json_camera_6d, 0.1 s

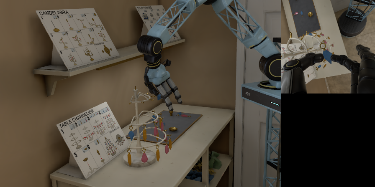R 93 13 1521, 19 78 59, 66 34 -67, 18, tips 0 -25 158, 30 95 176, 0 17 160, -30 95 176. Base. Camera 788, -5 -97 -26
{"arm": {"position": [0.093, 0.013, 1.521], "rotation": [0.723, -0.523, 0.451, 0.663, 0.343, -0.665], "gripper": 0.018, "thumb": [0.000, -0.025, 0.158], "index": [0.030, 0.095, 0.176], "middle": [0.000, 0.017, 0.160], "ring": [-0.030, 0.095, 0.176]}, "base": [0.000, 0.000, 0.000]}

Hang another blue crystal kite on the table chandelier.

{"arm": {"position": [0.042, 0.024, 1.495], "rotation": [0.689, -0.606, 0.398, 0.683, 0.359, -0.637], "gripper": 0.004, "thumb": [0.000, -0.019, 0.155], "index": [0.030, 0.095, 0.176], "middle": [0.000, 0.009, 0.156], "ring": [-0.030, 0.095, 0.176]}, "base": [0.000, 0.000, 0.000]}
